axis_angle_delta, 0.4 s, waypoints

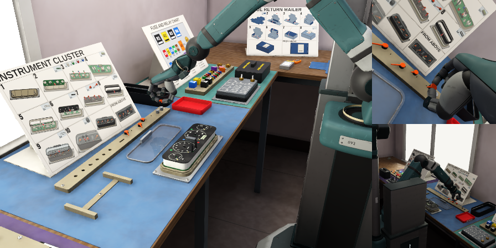R 89 -630 73, 0 -7 -100, 2 -100 7, 2, tips 18 34 106, 19 58 107, 7 44 67. Base. Camera 1046 -103 514, -82 -37 -43, -41 91 -1

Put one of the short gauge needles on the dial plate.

position: 1.0 9.6 0.5; rotation: 0.41 0.18 0.89 1.1; gripper: 0.0; thumb: 0.0 0.4 -0.2; index: 0.0 -0.5 -0.2; middle: 0.0 0.0 -0.4
base: 0.0 0.0 0.0
